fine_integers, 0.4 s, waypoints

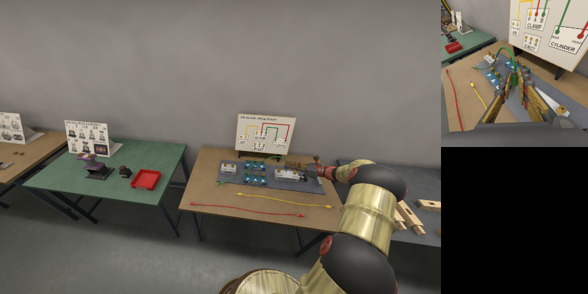R 731 -223 218, 59 67 -45, 71 -69 -11, 16. Base. Camera 63 190 961, 74 4 -67, 5 -100 0
73081,-22262,21783,-21676,-8278,-12634,1646,0,0,0

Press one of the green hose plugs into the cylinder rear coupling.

78200,-23083,18015,-21132,-4808,-18154,9,7,10,0
